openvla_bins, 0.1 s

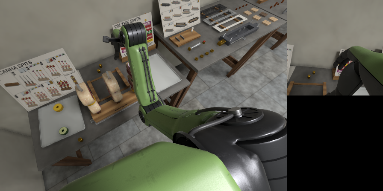R -135 -216 593, -37 37 85, -18 -93 32, 72, tips 15 3 124, 23 90 125, 6 90 125, -10 40 66. Base. Camera 834, 0 -50 -87

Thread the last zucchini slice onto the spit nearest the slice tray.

128 128 127 128 128 128 191 128 128 128 128 128 128 128 128 128 128 128 128 133 128 135
